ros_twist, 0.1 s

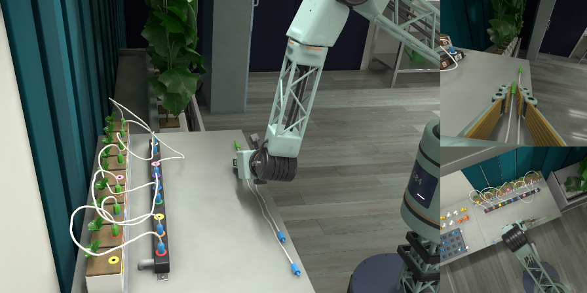R 714 -142 848, 6 -87 -49, -100 -7 1, 14. Base. Camera 1007 1041 1583, -16 -86 -49, -99 16 4

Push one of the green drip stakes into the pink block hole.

twist: {linear: {x: 0.064, y: 0.022, z: 0.082}, angular: {x: 0.43, y: 0.01, z: -0.27}}
gripper: {position: 0.000}
cmd_vel: {linear: {x: 0.000, y: 0.000}, angular: {z: 0.00}}
